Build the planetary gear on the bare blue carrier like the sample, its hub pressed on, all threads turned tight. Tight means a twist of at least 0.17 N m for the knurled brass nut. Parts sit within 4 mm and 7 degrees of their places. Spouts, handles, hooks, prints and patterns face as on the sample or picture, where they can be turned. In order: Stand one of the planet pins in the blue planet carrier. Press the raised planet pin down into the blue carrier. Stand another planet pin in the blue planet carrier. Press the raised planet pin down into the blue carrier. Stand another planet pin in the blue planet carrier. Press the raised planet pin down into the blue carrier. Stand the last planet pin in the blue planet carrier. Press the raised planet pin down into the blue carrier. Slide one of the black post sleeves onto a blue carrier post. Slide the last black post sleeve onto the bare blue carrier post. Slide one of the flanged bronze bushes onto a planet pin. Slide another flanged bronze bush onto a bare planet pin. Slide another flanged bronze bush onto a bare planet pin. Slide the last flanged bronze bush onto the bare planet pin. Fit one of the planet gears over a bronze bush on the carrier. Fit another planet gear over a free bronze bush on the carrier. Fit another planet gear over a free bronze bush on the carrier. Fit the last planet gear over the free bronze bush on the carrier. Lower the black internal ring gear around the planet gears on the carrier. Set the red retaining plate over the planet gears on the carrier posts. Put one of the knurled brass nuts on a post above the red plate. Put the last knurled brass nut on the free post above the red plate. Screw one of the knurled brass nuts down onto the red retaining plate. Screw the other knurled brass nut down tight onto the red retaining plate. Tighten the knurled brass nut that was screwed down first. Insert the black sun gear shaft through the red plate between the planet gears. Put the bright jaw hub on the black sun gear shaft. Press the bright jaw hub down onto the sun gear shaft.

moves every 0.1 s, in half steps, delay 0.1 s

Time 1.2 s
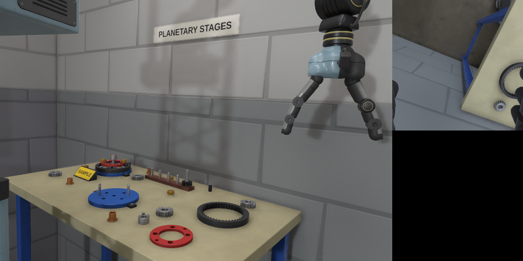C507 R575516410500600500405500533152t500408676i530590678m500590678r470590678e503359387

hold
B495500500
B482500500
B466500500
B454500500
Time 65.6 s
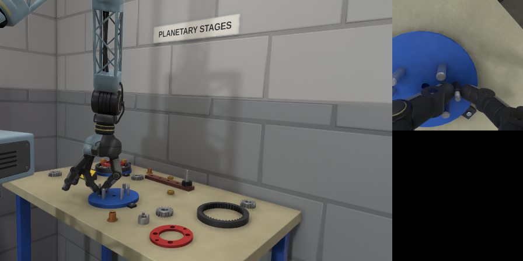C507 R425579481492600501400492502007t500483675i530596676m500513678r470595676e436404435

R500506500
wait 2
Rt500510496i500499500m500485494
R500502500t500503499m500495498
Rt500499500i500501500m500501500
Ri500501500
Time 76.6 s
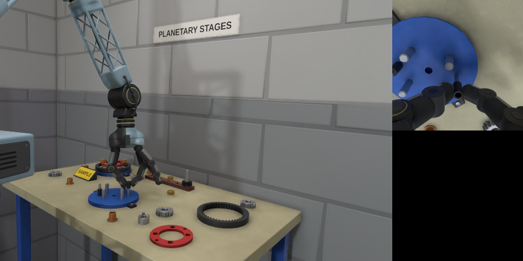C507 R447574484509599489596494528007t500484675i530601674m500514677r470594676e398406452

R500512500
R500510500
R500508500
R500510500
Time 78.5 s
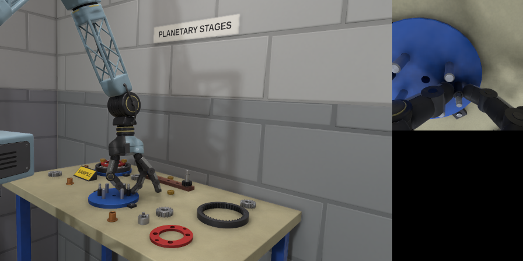C507 R447581484509599489596494528010t500483675i530601674m500517678r470594676e399410455

Rt500496500i500502499m500502500r500502499
R500498500t500495500m500503500
R500490500t500495500m500503500
R500474500i500506497m500501500r500508497
R500446500500502500500i500512492m500501500r500514492
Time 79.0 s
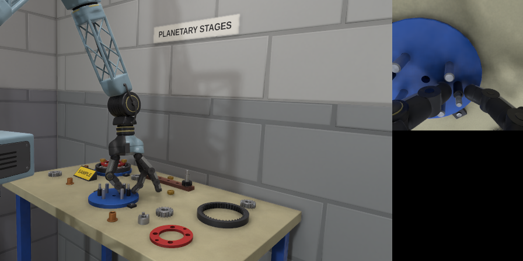C507 R447579484509599489596494528018t500478675i530602673m500520677r470596675e399408454

R501428507500504500500t500497501i500515489m500503501r500517490
R504438545507514502500t500495501i500513490m500506501r500516489
R508462585515524502500i500511491r500512492
R508482607518530502500t500496500i500507494r500509494
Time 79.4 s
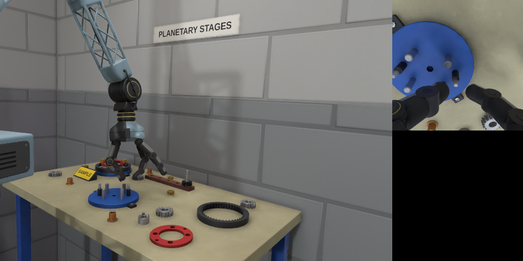C507 R448567490508599492598494521025t500475676i530618662m500523678r470615664e396403448

R505490609520532504500i500505496r500507495
R505494609521532502500r500504496
R507498611523532498500
R505500609521532497500r500502498
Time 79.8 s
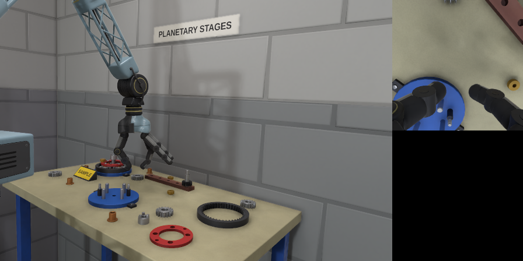C507 R449564513506600504600494497030t500472676i530625657m500525678r470623659e396408454

R504502611521532497500r500503497
R507506611523532495500r500503497
R507510611521532494500r500505496
R504512611522530491500
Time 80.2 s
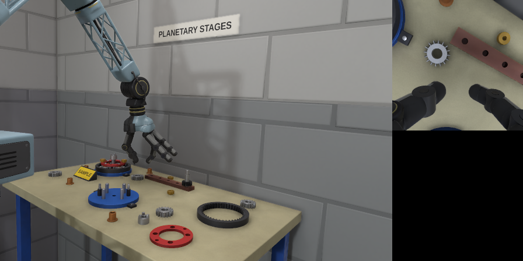C507 R450565537511598517596493473030t500472676i530625657m500525678r470620661e392416462

R502516609520530490500r500505496
R503522603520530490500
R503528595517528489500
R504536572514522492500
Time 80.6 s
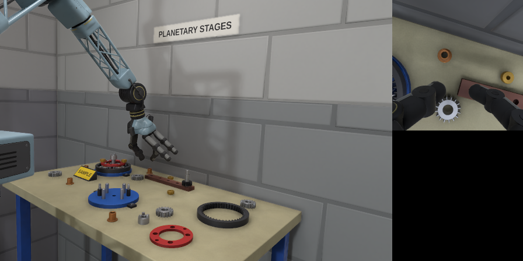C507 R451569560522594525587493452030t500472676i530625657m500525678r470625657e382431472

R502540547510514493500
R503534521
R501524507
R501512501
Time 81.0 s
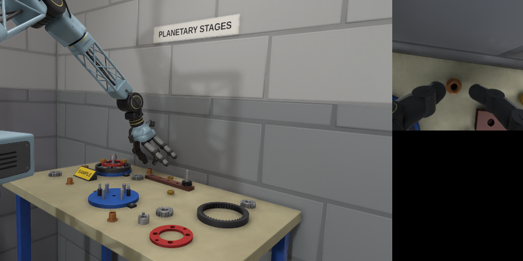C507 R451576569527592528583492444030t500472676i530625657m500525678r470625657e379439477

hold
hold
hold
R500512500
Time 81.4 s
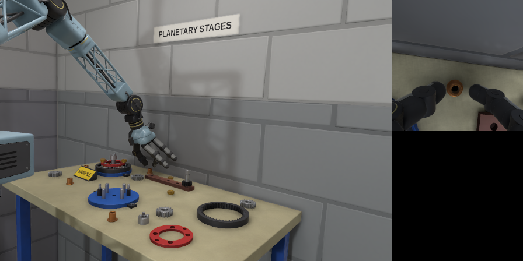C507 R451577569528592528583492444030t500472676i530625657m500525678r470625657e379439477

R500524500
R500528500
R500522500t500502500m500498500
R499514499t500505500m500494500
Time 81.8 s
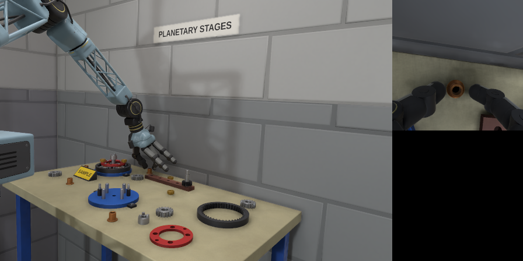C507 R451581569528592528583492444030t500472676i530625657m500525678r470625657e380442479

R500508500
R500504500t500505500m500494500
Rt500505500m500494500
Rt500505500m500494500
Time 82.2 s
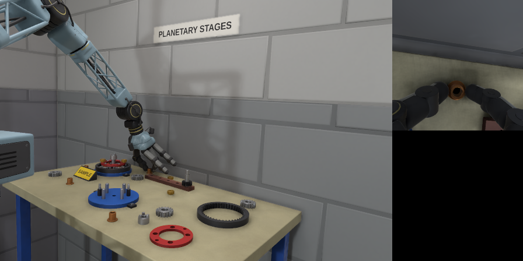C507 R451583569528592528583492444019t500477676i530625657m500519678r470625657e380443479

Rt500501500m500499499
Rt500505498i500499501m500491496r500498502
Rt500510496i500495504m500483493r500494505
Rt500514494i500491507m500478490r500493506
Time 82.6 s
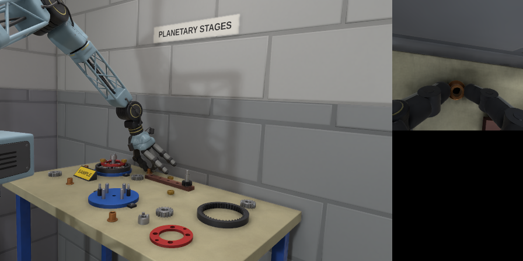C507 R451583569528592528583492444015t500479676i530624657m500517678r470625657e380443479

Ri500492506m500479491r500493506
R501496499t500514495i500492506m500479491r500492506
R501480499i500492505r500492506
R499458496i500492505r500492506
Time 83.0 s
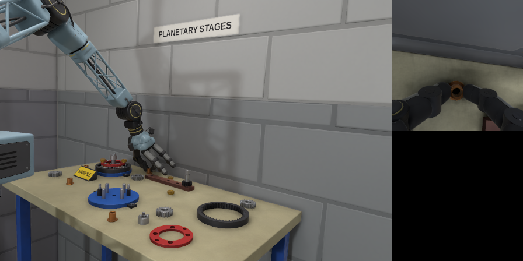C507 R451583568528592528583492444013t500480675i530614666m500516678r470615665e380442479

R496428484i500492505r500492505
R497408467i500492505
R495406445i500492505r500497502
R492418426499496499500i500491504r500496502
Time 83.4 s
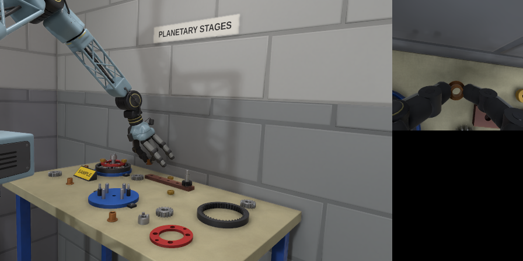C507 R451567564528592529583493444013t500480675i530604672m500516678r470605671e377428470

R491434416499486499500e501412434
R492446415499476501500i500495502r500497501e530410429
R494462419499468501500r500497502e560414426
R493472425499464501500r500496502e581420426
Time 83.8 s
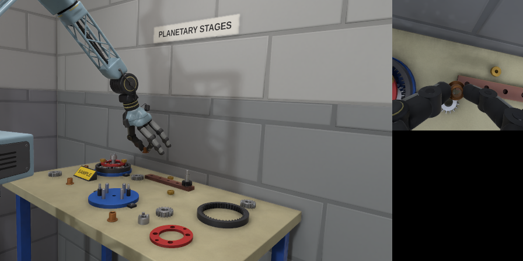C507 R449554547524592532589492455013t500480675i530596676m500516678r470602673e383409455

R493480433499462501500
R495482442499464501500e578450437
R495488445499464501500e568462443
R495492445499462501500r500498500e565468446
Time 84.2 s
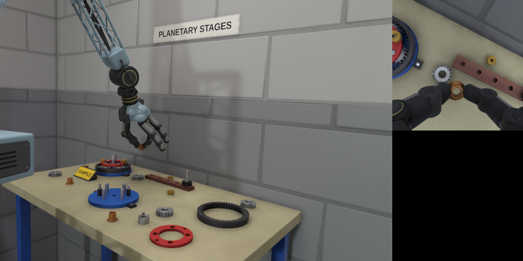C507 R448550533515592537598492480013t500480675i530595676m500516678r470598675e399397442

R497494446500460500500e563472450
R498496448500460500500r500497501e557478453
R495498450499462501500e556484457
R496500452499462501500e555488460
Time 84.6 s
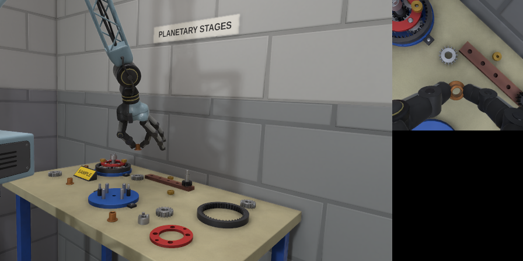C507 R446549522505591540599491508013t500480675i530595676m500516678r470595676e411392431

R499502455500462503500e555492463
R498506453500462503500e552496465
R496508455499460501500e548498469
R496508455499460501500e545500475
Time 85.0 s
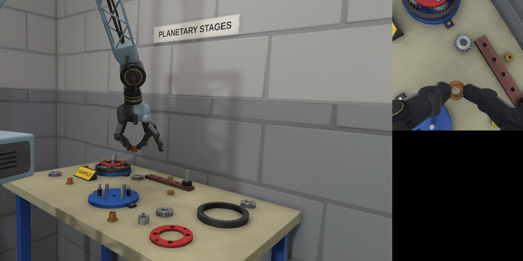C507 R445549512493592540593492535013t500480676i530595676m500516678r470594676e422391424

R500510456499462501500e541502479
R499514457499462501500e539506483
R496520457499462501500e539510489
R496524457501460501500e537512493
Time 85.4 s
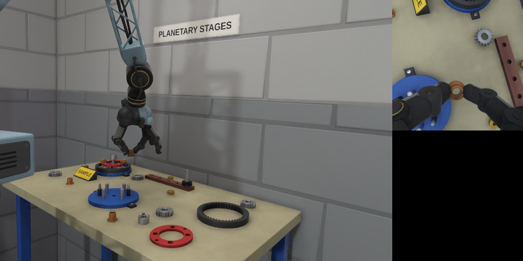C507 R445551504484592536582492557013t500480676i530595676m500516678r470594676e428391420

R498528459501460501500e537516499
R496534460499462501500e539520505
R497546464499464501500e546528512
R498562469499468501500
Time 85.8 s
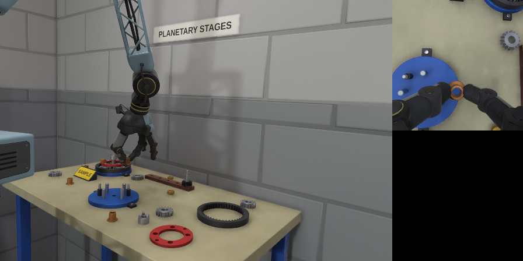C507 R443559494473592529559492580013t500480676i530595676m500516678r470594676e439396420

R500562476500476500500
R499546487500488500500
R499526496
hold
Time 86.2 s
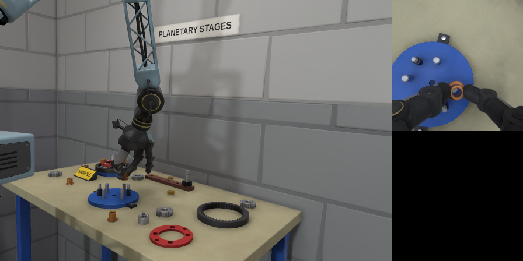C507 R443569490468591525547492588013t500480676i530595676m500516678r470594676e446402423

R500502500
hold
hold
R500500500497500500500
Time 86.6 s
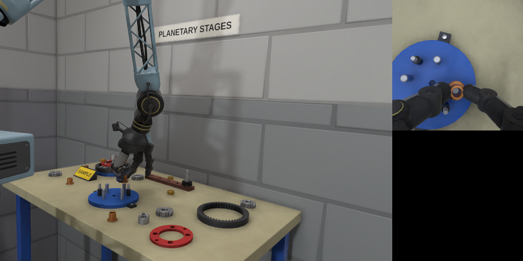C507 R443570490468591525547492588013t500480675i530595676m500516678r470594676e447403424

R500504500494498500500
R500506503494498500500
R501510501
R501510499
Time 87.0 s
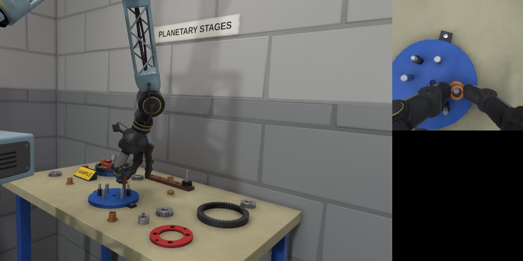C507 R443572490468592522546495588013t500480676i530595676m500516678r470594676e445404427

R500510500
R499510501
R500512500
R501510499
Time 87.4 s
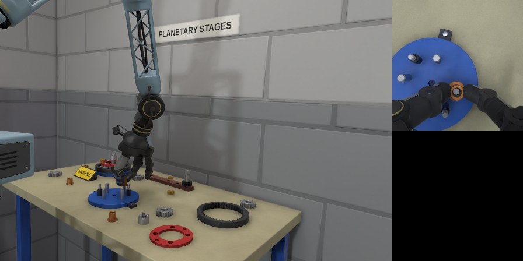C507 R443574490468592522546495589013t500480676i530595676m500516678r470594676e447406428

R500510500
R500512500
R500512500
R500510500
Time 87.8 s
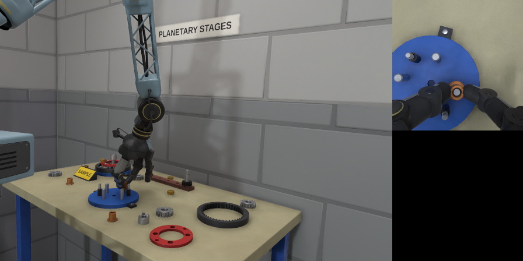C507 R443577490468592522546495588013t500480676i530595676m500516678r470594676e449407429

R500510500
R500510500
R500510500
R499510499
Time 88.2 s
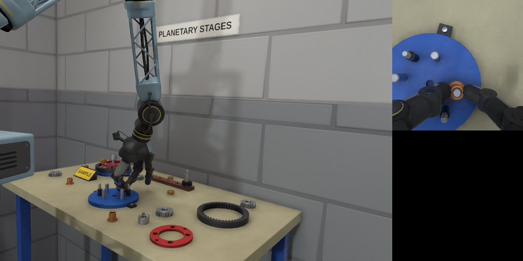C507 R443579490468592522546495588013t500480676i530595676m500516678r470594676e450409430

R499508499
R500504500
hold
hold
hold
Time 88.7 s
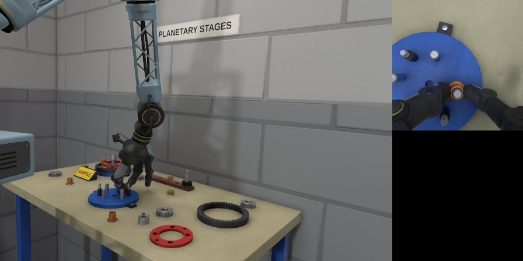C507 R443580490468592522546495588013t500480676i530595676m500516678r470594676e451410430

Rt500507497m500490496
R500498500t500501500m500499500
Rt500499500m500501500
hold
Rt500499500
Rm500501500
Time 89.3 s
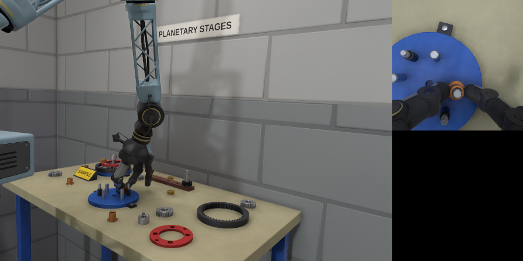C507 R443580490468592522546495588017t500478676i530595676m500518678r470594676e451410430

Rt500495500i500502499m500505500r500502499
R500498500t500494500i500515492m500507500r500515492
R500488500t500495500i500520489m500505500r500517491
R499472501t500500499i500520488m500501500r500517490
